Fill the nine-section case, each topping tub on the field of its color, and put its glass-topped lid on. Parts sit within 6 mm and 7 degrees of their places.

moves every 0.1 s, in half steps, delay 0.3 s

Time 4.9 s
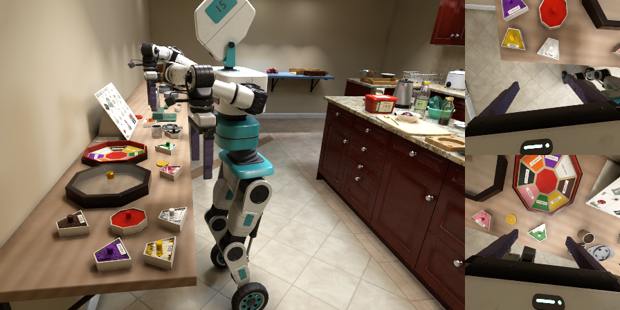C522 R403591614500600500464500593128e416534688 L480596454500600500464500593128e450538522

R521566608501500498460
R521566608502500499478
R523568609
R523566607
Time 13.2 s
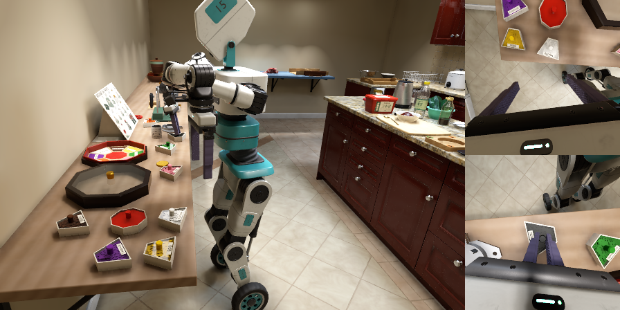C522 R424639664521598498493499400018e450541721 L480596454500600500464500593128e450538522

Re505526506
Re503522503
Re503520503
hold
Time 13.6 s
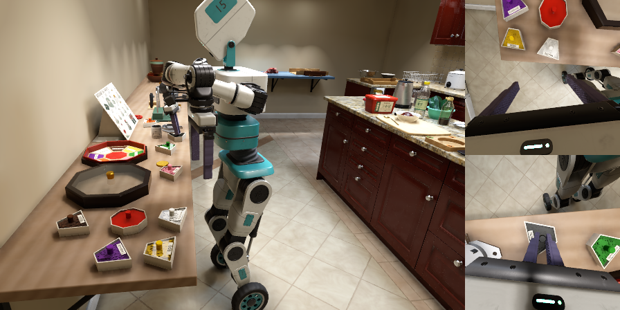C522 R424639664521598498493499400018e452549724 L480596454500600500464500593128e450537522

Re501518502
hold
Re501514502
hold
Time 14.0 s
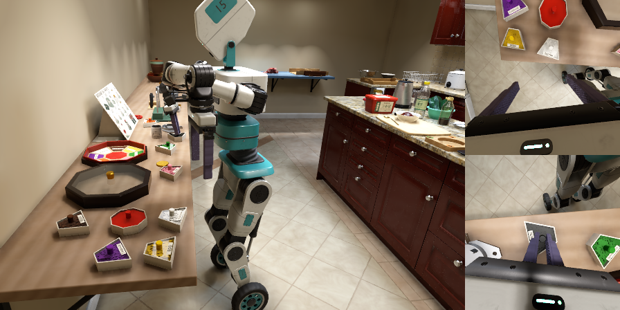C522 R424639664521598498493499400018e453553724 L480596454500600500464500593128e450537522

Re499514502
Re501514502
hold
Re500512500
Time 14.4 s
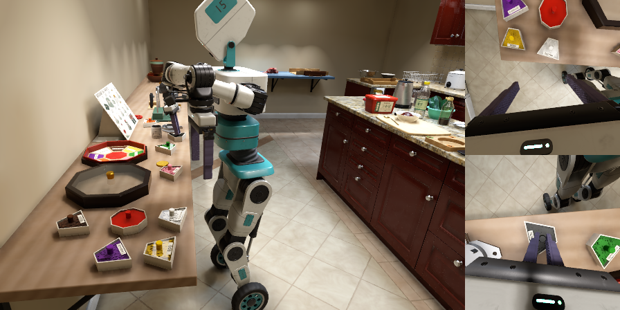C522 R424639664521598498493500400018e453556725 L480596454500600500464500593128e450538522

hold
Re502512501 Le498500499
hold
hold
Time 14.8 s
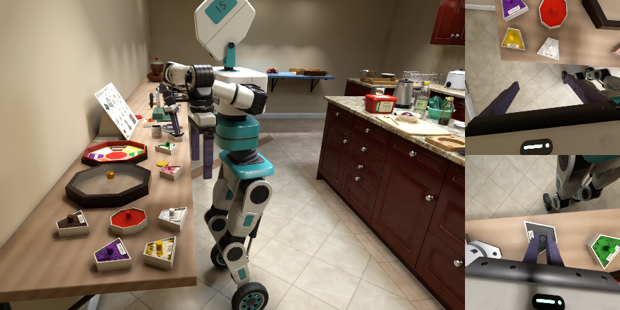C522 R424639664521598498493499400018e454559725 L480596454500600500464500593128e450538522

R502500501e502512501 Le500502500
Re502514499
hold
R502492501e500510500 Le500498500
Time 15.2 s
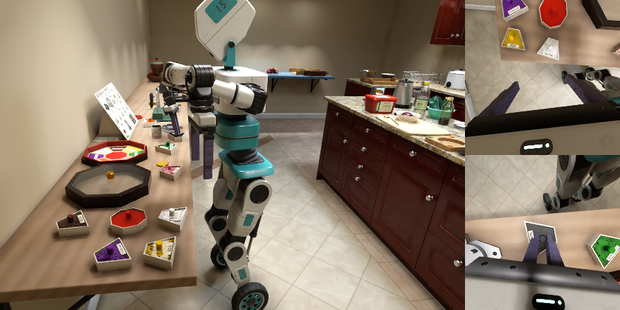C522 R424639664521598498493500400018e454561725 L480596454500600500464500593128e450538522

R500472500
R498448499
R499420498500498500500
R495410490500490500500
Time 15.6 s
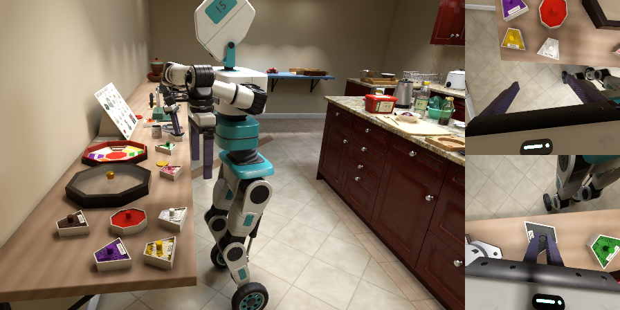C522 R424637664521598498493500400018e455563725 L480596454500600500464500593128e450538522

R484432475502474499500
R471460456502456499500
R458484436501438498500e399464448
R451496423500424500500e390458428
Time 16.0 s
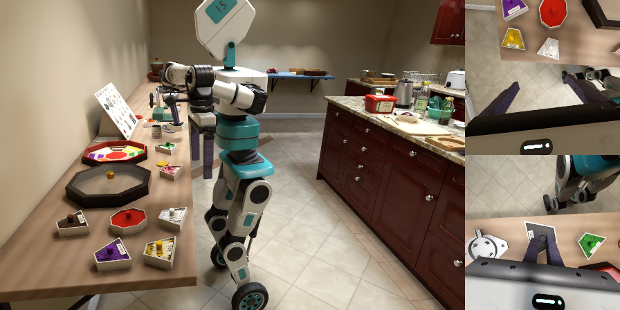C522 R424621663520598499499499400018e454562725 L480596454500600500464500593128e450538522

R447500418499418502500e397462418
R445502415498418501500e410468409
R443500415498416499500
R443498415498416501500
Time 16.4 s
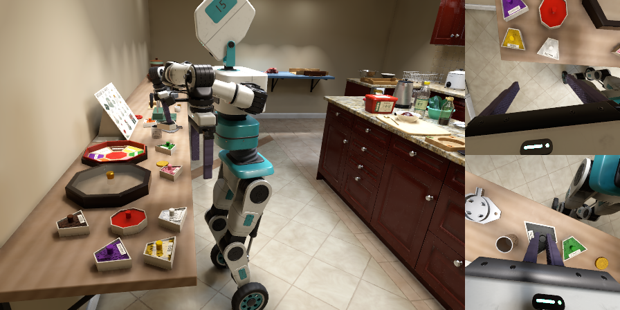C522 R414617648519598511548501412018e432555713 L480596454500600500464500593128e450538522

R443500415498416501500
R443500415498416501500
R443500415499416502500e465488413
R443500415499416502500
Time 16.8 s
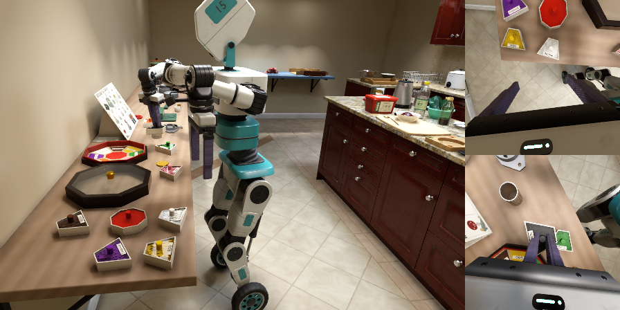C522 R402617629509598519591500458018e414549692 L480596454500600500464500593128e450538522

R443500415498416501500
R444500413498414499500
R444500413498414499500
R443498415498416501500
